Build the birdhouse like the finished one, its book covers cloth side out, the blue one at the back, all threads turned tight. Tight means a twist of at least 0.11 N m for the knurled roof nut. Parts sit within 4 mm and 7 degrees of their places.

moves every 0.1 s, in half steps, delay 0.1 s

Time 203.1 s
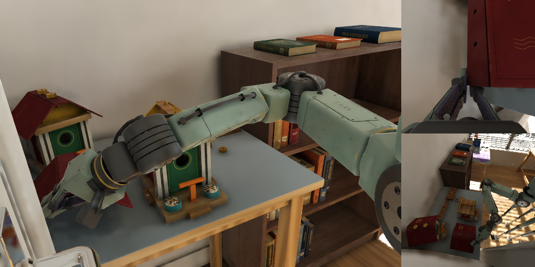C525 R433575358418556514558576529004e553546407

R534370521e549426495
R545380527e561440494
R560388538e577456494
R573402548e591478495
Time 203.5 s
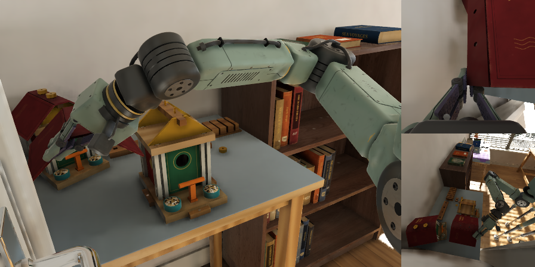C525 R443550364418556514558576529004e566533405

R585412556e601492492
R592438560e607516492
R599474565e610542489
R603514567e614572486
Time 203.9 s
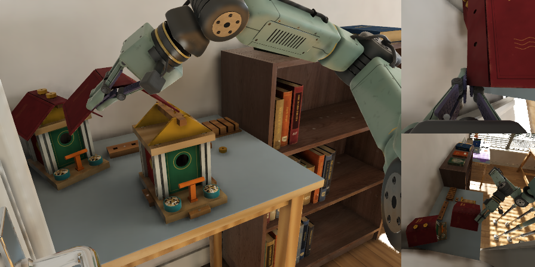C525 R462536376418556514557577529004e588535404

R599552565e612592477
R580572553e597594472
R557578538
R535564522
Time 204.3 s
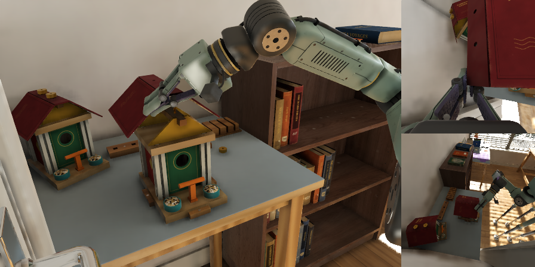C525 R480549387418555514557577529004e609555398

R516544510
R504524502
hold
R500502500
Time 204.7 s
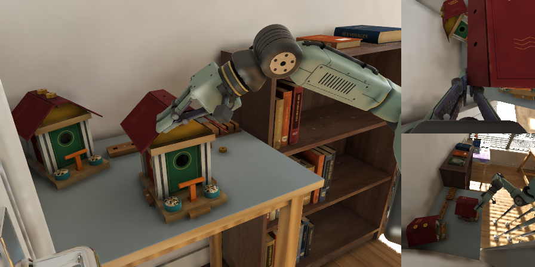C525 R482556388418556514557577529004e612560396

hold
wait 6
R500498503
hold
hold
